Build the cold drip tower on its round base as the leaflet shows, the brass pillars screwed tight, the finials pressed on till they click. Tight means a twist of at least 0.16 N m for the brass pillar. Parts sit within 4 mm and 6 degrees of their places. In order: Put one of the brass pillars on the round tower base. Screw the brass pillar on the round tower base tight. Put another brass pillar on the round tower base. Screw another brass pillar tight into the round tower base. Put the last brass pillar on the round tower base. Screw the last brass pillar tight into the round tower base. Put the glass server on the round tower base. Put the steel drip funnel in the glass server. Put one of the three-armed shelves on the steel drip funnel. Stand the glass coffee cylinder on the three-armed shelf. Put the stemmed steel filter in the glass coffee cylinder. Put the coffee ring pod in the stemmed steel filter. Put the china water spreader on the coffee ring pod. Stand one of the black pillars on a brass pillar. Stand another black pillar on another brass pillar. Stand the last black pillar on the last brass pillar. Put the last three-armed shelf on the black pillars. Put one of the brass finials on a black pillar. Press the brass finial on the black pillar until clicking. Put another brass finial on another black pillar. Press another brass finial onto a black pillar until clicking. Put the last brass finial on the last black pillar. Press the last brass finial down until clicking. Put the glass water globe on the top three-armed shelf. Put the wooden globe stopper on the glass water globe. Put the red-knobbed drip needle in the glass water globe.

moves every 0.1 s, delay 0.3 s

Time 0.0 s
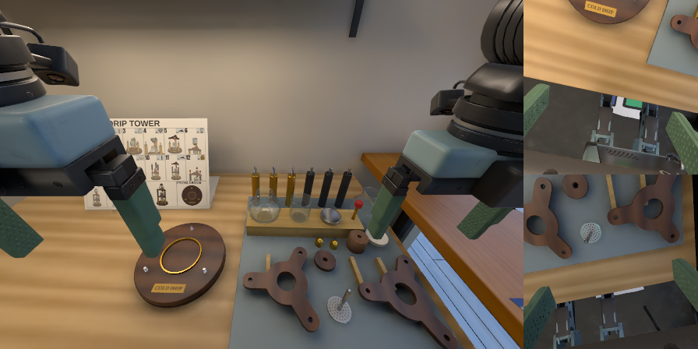C535 R550552293500600500600500499110e621516266 L458541280500600500600500499110e386509271 E500535

hold
E500494
E500478
E500454
E500427
E500401
E500377
E452406
E398445
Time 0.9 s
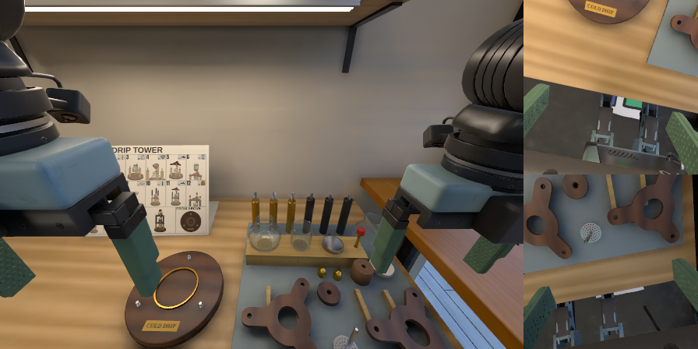C526 R550555292500600500600500499110e621520265 L458544279500600500600500499110e386513271 E500525

E354480
E335494
E346513
E400562
E451601
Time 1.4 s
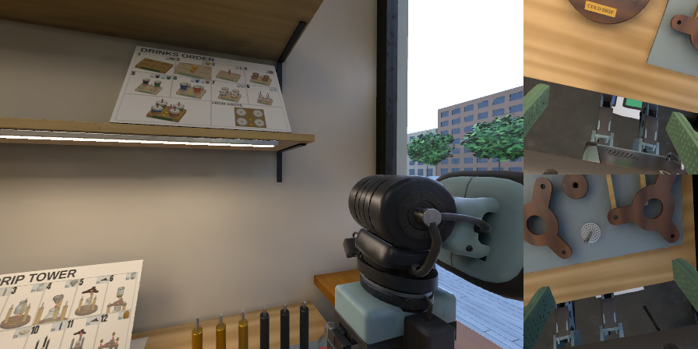C501 R527564306500600500595500532110e602528304 L445553263500600500595500533110e379521231 E481500

E484618
E495608
E498585
E499558
hold
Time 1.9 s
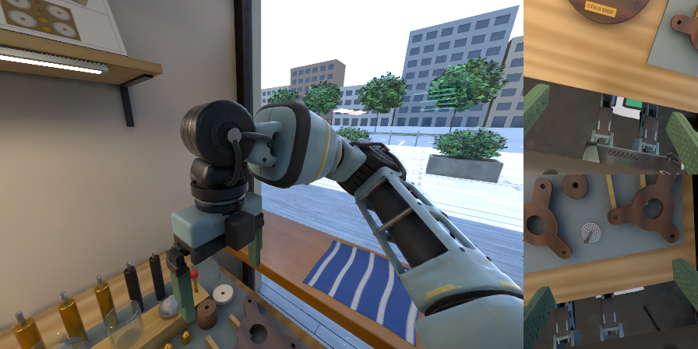C520 R485557309500600500566500575110e551522345 L436546230500600500565500576110e395515170 E450519

hold
hold
hold
hold
hold
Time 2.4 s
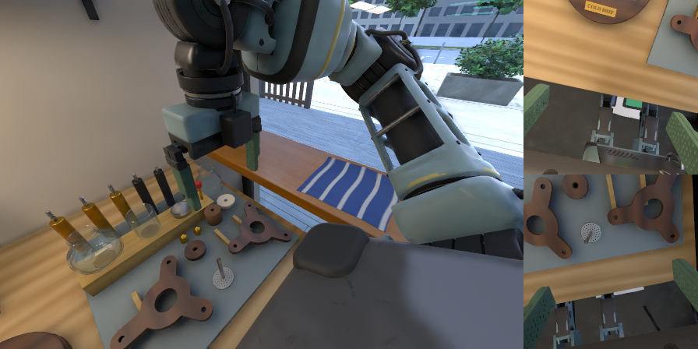C538 R485551310500600500565500576110e550515347 L436540231500600500565500576110e396508171 E450538

hold
R500498500e499503502 L500499500
R500493500e491511506 L501493500e496503506
R500485500501500500500e485514507 L501485500e494501511
R500478500e482510506 L500478500e496495511
R500473500e482505503 L500472499501500501500e498490509
R501476500500500500500e487499501 L501476499e500488506
